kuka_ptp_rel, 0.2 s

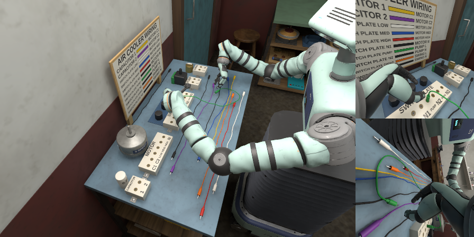R joints 35 35 6 92 133 -134 -59, 502 -257 821, 38 29 -88, -57 82 3, 12, tips 13 22 104, 13 57 105, 5 36 62. L joints 71 34 -41 72 97 -57 50, 647 -3 911, -21 -69 -69, -96 29 0, 12, tips 13 -22 104, 13 -57 105, 5 -37 63. Torso joints 179. Base. Camera 362 707 1581, 25 -63 -74, -94 -35 -2

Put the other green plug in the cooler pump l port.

R: PTP_REL {A1 -0.43, A2 0.95, A3 0.05, A4 -3.08, A5 5.69, A6 -3.16, A7 -6.96}
R: GRIP(11.9)
L: GRIP(12.3)
